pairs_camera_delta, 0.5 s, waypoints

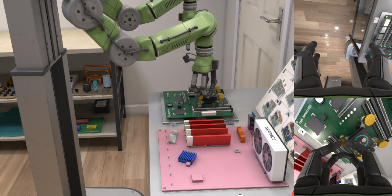R 211 -16 1283, 6 92 39, 64 -33 69, 6, tips 17 -10 144, 18 11 145, -18 5 145, -18 -4 145. L 191 -248 1569, 4 91 40, 6 40 -91, 126, tips 18 74 147, 18 -74 147, -18 -74 147, -18 74 147. Base. Camera 588, -4 -91 -41

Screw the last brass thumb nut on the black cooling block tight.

R: position x=-10 y=+7 z=-6 rotation rx=+2.0 ry=+34.5 rz=+15.1 grip=-6 thumb thumb_x=+1 thumb_y=+24 thumb_z=-14 index index_x=-1 index_y=-37 index_z=-26 middle middle_x=+0 middle_y=-37 middle_z=-28 ring ring_x=+0 ring_y=+38 ring_z=-29 | L: position x=+0 y=+0 z=+0 rotation rx=+0.1 ry=+0.0 rz=+0.0 | base forward=+0 left=+0 turn_left=+0.0
